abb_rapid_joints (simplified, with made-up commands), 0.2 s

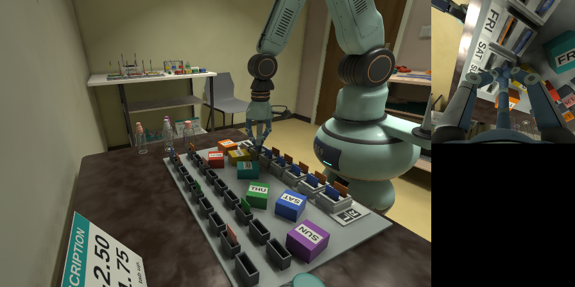R joints 1 18 133 0 22 -14, 335 -6 71, 0 0 -100, 97 22 0, 0, tips 0 -8 147, 6 5 146, -6 5 146. Torso joints 287. Base. Camera 607 656 376, -17 -90 -40, -98 19 -3
MoveAbsJ [1.0,17.9,132.9,0.3,22.3,-14.1], v10, fine, tool0;
g_MoveTo 0.0;
Set_thumb [0.0,-8.4,147.0];
Set_index [6.3,4.8,146.3];
Set_middle [-5.7,4.7,146.4];
Set_torso [287.1];
Set_base [0.0,0.0,0.0];

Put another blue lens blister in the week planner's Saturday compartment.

MoveAbsJ [1.0,17.9,133.0,0.3,22.2,-14.1], v10, fine, tool0;
Set_thumb [0.0,-2.9,144.0];
Set_index [0.3,0.8,142.8];
Set_middle [-0.2,0.2,142.9];
Set_base [0.1,0.0,0.0];
